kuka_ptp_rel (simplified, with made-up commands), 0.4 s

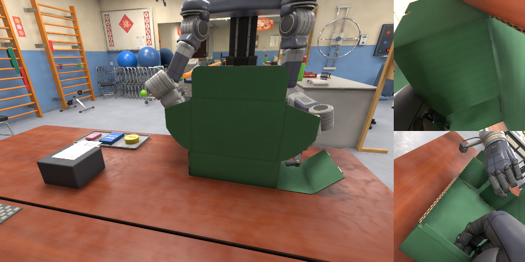R joints 32 36 -51 75 63 -87 -72, 473 -100 763, 1 0 -100, -1 100 0, 24, tips 15 27 124, 21 66 125, 4 66 125, -12 63 121, -27 64 110. L joints 38 4 -29 84 76 -55 -159, 545 131 779, 93 -11 -35, 11 99 -4, 14, tips 17 -26 107, 17 -67 108, 6 -43 74, -10 -40 66, -21 -39 59. Torso joints 536. Base. Camera 1011 24 1052, -90 -22 -38, -24 97 -2

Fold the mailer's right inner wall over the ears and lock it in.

R: PTP_REL {A1 -0.08, A2 -0.07, A3 -0.03, A4 -0.87, A5 -0.05, A6 0.16, A7 -0.54}
R: GRIP(8.2)
R: SET_thumb({thumb_x 0.1, thumb_y 2.8, thumb_z -1.0})
R: SET_index({index_x 0.1, index_y -2.7, index_z -0.7})
R: SET_ring({ring_x -0.3, ring_y 0.1, ring_z 0.1})
L: GRIP(14.5)
L: SET_middle({middle_x 0.0, middle_y 0.4, middle_z -1.5})
